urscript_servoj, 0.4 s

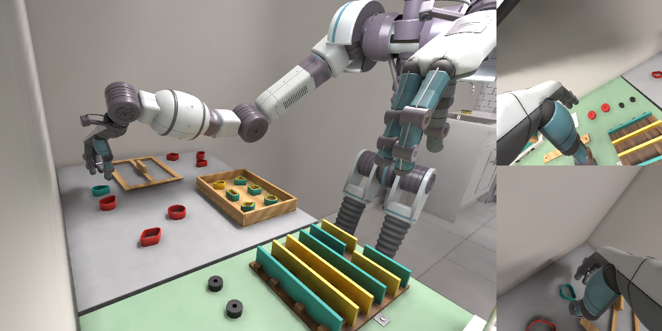R joints 53 20 -11 66 -13 -95 72, 829 -478 80, 0 0 -100, 23 -97 0, 47, tips 22 24 153, 34 92 155, 9 92 154. L joints 58 61 -35 128 52 -90 50, 598 279 333, 0 0 -100, -100 0 0, 119, tips 22 14 152, 30 -130 154, 6 -130 154. Torso joints 546. Base. Camera 991 404 416, -61 -72 -34, -78 63 7
servoj([0.9244, 0.3483, -0.1923, 1.1542, -0.2279, -1.6561, 1.2483]) # right
rq_move(153) # right
set_thumb([0.022, 0.024, 0.153]) # right
set_index([0.034, 0.092, 0.155]) # right
set_middle([0.009, 0.092, 0.154]) # right
servoj([1.0113, 1.0592, -0.6186, 2.2370, 0.9133, -1.5777, 0.8660]) # left
rq_move(0) # left
set_thumb([0.022, 0.014, 0.152]) # left
set_index([0.030, -0.130, 0.154]) # left
set_middle([0.006, -0.130, 0.154]) # left
set_torso([0.546])
set_base([0.000, 0.000, 0.0000])

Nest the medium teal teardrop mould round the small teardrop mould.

servoj([0.9765, 0.3130, -0.1889, 1.0051, -0.2859, -1.6294, 1.3648]) # right
servoj([1.0105, 1.0603, -0.6174, 2.2379, 0.9148, -1.5767, 0.8668]) # left
set_base([0.000, 0.000, 0.0001])
